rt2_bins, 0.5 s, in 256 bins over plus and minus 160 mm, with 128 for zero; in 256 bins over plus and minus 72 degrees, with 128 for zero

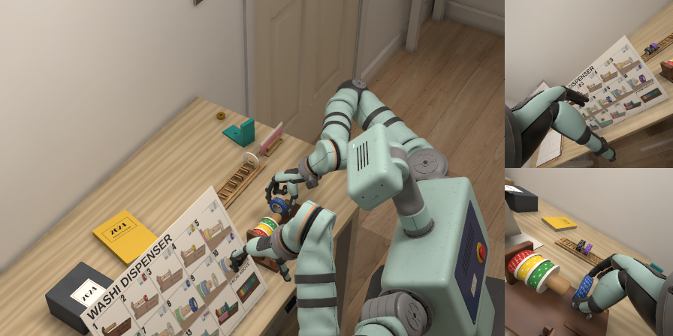R 491 -89 79, 10 35 -93, 97 -25 1, 26, tips 13 13 104, 13 65 105, 5 37 53. L 404 299 317, 0 0 -100, -100 0 0, 81, tips 13 10 103, 18 -89 104, 3 -90 105. Base. Camera 92 1209 1533, 24 -67 -70, -95 -32 -1

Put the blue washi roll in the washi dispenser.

0 121 133 123 128 128 128 220 128 128 128 128 128 128 128 128 128 128 128 128 128 128 128 0 128 128 128 128 128 128 128 128 128 128 128 128
